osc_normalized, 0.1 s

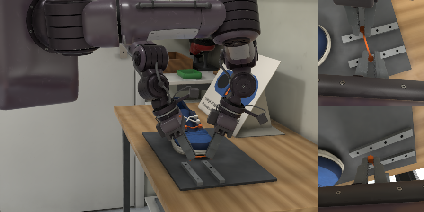R 495 -140 60, -28 23 -93, -64 -77 0, 10. L 440 -121 61, 38 -32 -87, -64 -77 0, 10. Base. Camera -234 -967 474, 54 80 -25, 83 -56 1

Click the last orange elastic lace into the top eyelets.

[0.031, 0.066, 0.096, 0.025, -0.016, 0.014, 1.00, 0.032, 0.063, 0.090, 0.023, -0.016, 0.013, 1.00, 0.000, 0.000, 0.000]
